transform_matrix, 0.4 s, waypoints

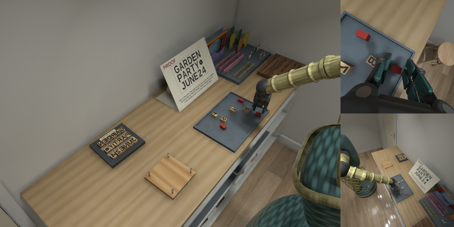R 564 -818 74, 12 -39 -91, -95 -32 1, 38. Base. Camera 124 343 1149, 50 -50 -71, -70 -71 1
matrix: 0.295 -0.948 0.122 0.564 -0.865 -0.319 -0.388 -0.818 0.407 0.009 -0.913 0.074; gripper: 0.038
base: 0.000 0.000 0.000

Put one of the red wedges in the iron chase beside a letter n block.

matrix: 0.269 -0.956 0.121 0.560 -0.867 -0.295 -0.401 -0.822 0.418 0.003 -0.908 0.073
